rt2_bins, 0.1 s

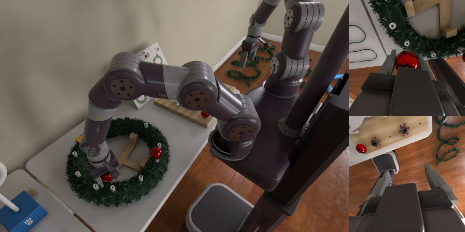R 316 -439 1066, 0 0 -100, 0 -100 0, 94. L 372 470 930, -1 0 -100, -20 -98 0, 56. Base. Camera -81 602 1652, 48 -53 -70, -74 -67 0

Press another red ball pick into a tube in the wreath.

0 128 128 128 128 128 128 0 129 128 121 128 128 128 130 128 128 128
